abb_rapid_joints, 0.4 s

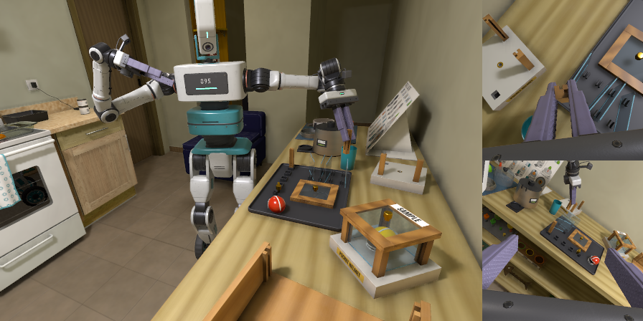R joints 62 45 -17 114 -59 83 -40, 372 -87 371, 0 92 -39, 94 14 33, 128. L joints 119 103 -103 113 -109 82 38, 408 578 152, 45 24 -86, 48 -88 1, 15. Torso joints 375. Base. Camera 1303 362 446, -90 -17 -39, -16 98 -6
T_ROB_R: MoveAbsJ [61.6,44.9,-17.2,113.9,-59.0,83.2,-40.1], vmax, fine, tool0;
T_ROB_R: g_MoveTo 128.0;
T_ROB_L: MoveAbsJ [119.2,103.4,-103.2,113.0,-108.9,82.2,37.8], vmax, fine, tool0;
T_ROB_L: g_MoveTo 15.5;
Set_torso [374.6];
Set_base [0.0,0.0,0.0];

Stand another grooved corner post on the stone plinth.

T_ROB_R: MoveAbsJ [61.7,44.9,-17.2,113.8,-59.0,83.2,-40.1], vmax, fine, tool0;
T_ROB_L: MoveAbsJ [116.0,103.1,-103.2,99.8,-117.2,82.8,48.5], vmax, fine, tool0;
T_ROB_L: g_MoveTo 0.5;
